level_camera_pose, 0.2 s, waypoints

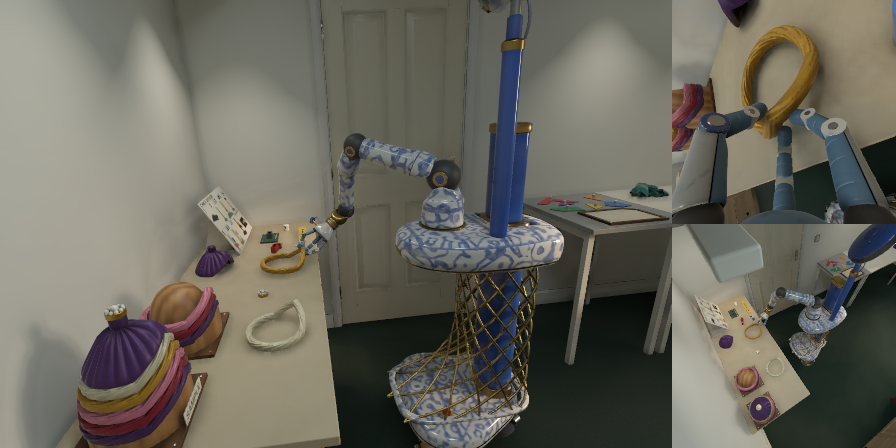R -171 557 1408, -75 60 -29, 56 80 21, 23, tips 0 -30 148, 12 8 148, -12 8 147. Base. Camera 610, -2 30 95, 100 7 0
R457639602425560471556580521023t500500500i500500500m500500500 B500500500

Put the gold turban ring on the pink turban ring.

R457634601425560471556580521009t500509498i500496499m501494499 B500499500
